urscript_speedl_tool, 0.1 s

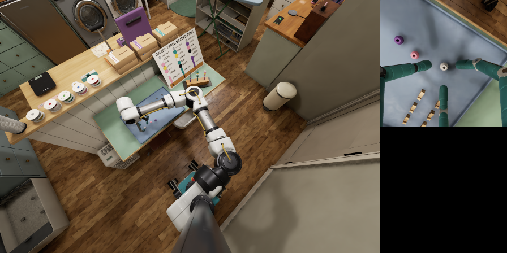R -343 902 351, 0 100 0, -74 0 -68, 46, tips 0 -29 200, 25 15 200, -26 15 199. Base. Camera 951, 0 93 36, 100 0 0

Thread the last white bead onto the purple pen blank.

speedl(in_tool([0.000, 0.006, 0.071, 0.00, 0.00, 0.00]), a=5)
rq_move(198)
set_thumb([0.000, 0.045, 0.000])
set_index([-0.040, -0.026, 0.000])
set_middle([0.036, -0.020, 0.000])
set_base([0.000, 0.000, 0.00])
